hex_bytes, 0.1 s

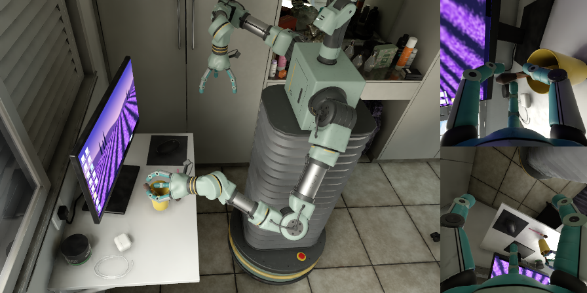R 36 755 1152, 0 100 0, 8 0 -100, 139, tips 0 -77 147, 67 39 147, -67 39 147. L -180 903 724, -90 36 24, 43 66 62, 36, tips 0 26 147, 22 -13 147, -23 -13 147. Camera 1037, 4 69 72, 100 -6 0

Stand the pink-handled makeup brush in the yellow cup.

7B58AE8117F67EB83627780081A7FC7DF7EF7FD8217EF7FD8017DF7CF800800800A94800800800800800800800800800
